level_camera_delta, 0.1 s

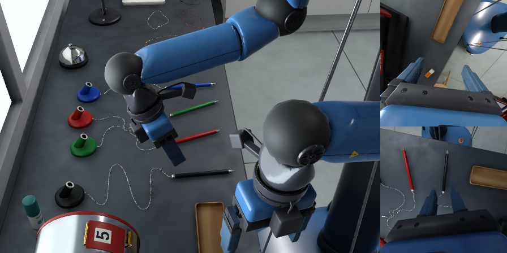R -37 679 661, 35 94 3, 38 -11 -92, 34. L 102 572 379, -7 100 4, 95 6 32, 94. Camera 757, 0 68 74, 100 0 0

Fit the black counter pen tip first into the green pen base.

R507512498509521499500 L500500500
